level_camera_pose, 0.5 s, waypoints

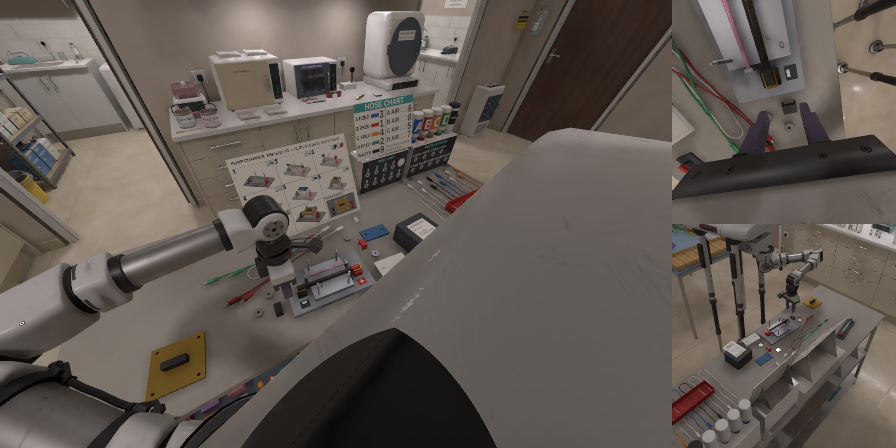R -125 491 294, 0 100 0, 40 1 -92, 43. Base. Camera 599, 0 69 72, 100 0 0
R469623323500600500540501408043 B500500500

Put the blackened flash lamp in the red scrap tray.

R495622339500600500540500408043
